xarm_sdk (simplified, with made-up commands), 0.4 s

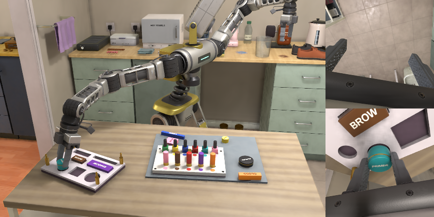R 13 -838 49, -6 -34 -94, 98 -17 0, 38. L 381 398 326, 0 0 -100, 0 100 0, 110. Base. Camera 964 -1427 738, -57 71 -42, 79 61 -2
right.set_servo_cartesian([13.2, -838.5, 49.1, 179.9, 20.5, 80.0])
right.set_gripper_position(292)
left.set_servo_cartesian([380.8, 397.9, 326.1, 180.0, 0.1, -179.9])
left.set_gripper_position(850)
base.move(0.0, 0.0, 0.0)

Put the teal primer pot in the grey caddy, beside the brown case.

right.set_servo_cartesian([13.1, -838.9, 40.8, 179.9, 20.4, 80.0])
right.set_gripper_position(269)
